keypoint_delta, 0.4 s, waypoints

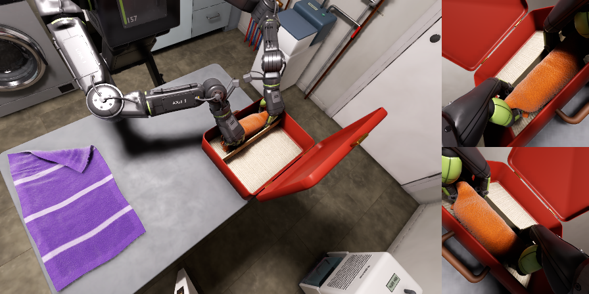R 148 700 393, -3 100 3, 78 4 -62, 18, tips 16 30 124, 23 71 124, 7 54 128, -10 43 56, -22 42 51. L 288 698 501, -2 100 4, -43 -4 90, 15, tips 19 -37 123, 23 -84 128, 7 -48 126, -10 -43 56, -22 -42 51. Base. Camera 737, 15 88 45, 99 -16 0

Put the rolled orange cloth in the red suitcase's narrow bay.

R500505500512501493489500511t501526491i500500500m497481489r500500500l501499500 L499505499507501489494500515t499481493i500500500m497514492r500500500l501500500 B500500500
